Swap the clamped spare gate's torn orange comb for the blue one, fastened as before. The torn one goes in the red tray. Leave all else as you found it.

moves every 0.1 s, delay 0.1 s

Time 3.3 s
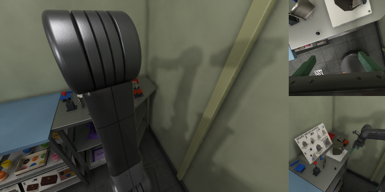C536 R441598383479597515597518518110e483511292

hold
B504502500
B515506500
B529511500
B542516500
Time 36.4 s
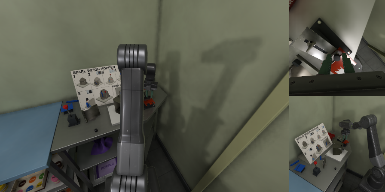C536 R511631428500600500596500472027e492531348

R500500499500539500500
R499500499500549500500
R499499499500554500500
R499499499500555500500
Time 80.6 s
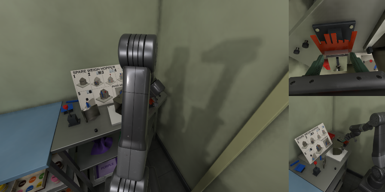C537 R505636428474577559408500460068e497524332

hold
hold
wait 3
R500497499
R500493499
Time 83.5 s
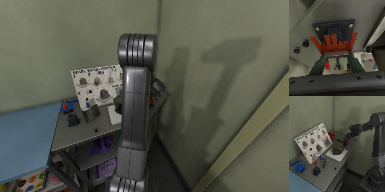C537 R506635428474577559408499460056e497524331

R499501499
R499503499
R500504499
R500503499500500500510
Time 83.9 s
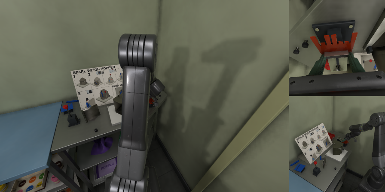C537 R505636428474577559408499460056e497524332

hold
hold
hold
hold
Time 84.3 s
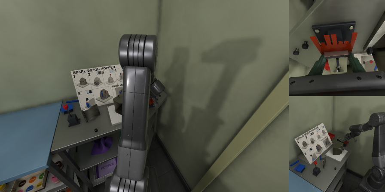C537 R505637428474577559408499460066e497524332

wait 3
R500500499
R500501498
R500502498
hold
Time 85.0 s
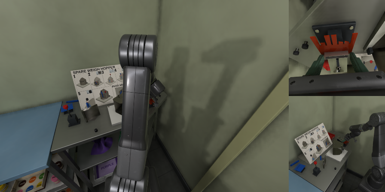C537 R506637428474577559408500460066e497524332

R500502499500500500500
hold
R500502499500500500479
hold
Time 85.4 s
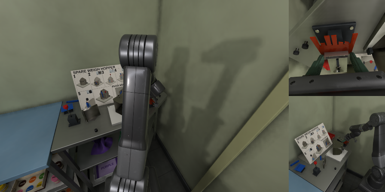C537 R506637428474576559408500460066e498524333

hold
hold
hold
hold
